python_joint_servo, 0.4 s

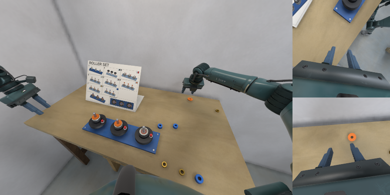R joints 87 51 -91 73 -107 67 42, 628 -390 102, 40 -11 -91, -29 -96 -1, 55. L joints 99 54 -105 50 -61 91 -100, 539 439 146, -3 -34 -94, -100 9 0, 38. Torso joints 330. Base. Camera 114 -14 490, 78 -12 -61, -16 -99 0
right.servo_j([1.517, 0.896, -1.592, 1.272, -1.861, 1.165, 0.742])
right.gripper.move(0.055)
left.servo_j([1.731, 0.934, -1.835, 0.876, -1.071, 1.585, -1.740])
left.gripper.move(0.038)
torso.move(0.330)
base.move(0.000, 0.000, 0.000)

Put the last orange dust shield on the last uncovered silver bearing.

right.servo_j([1.412, 0.842, -1.573, 0.992, -1.799, 1.022, 0.523])
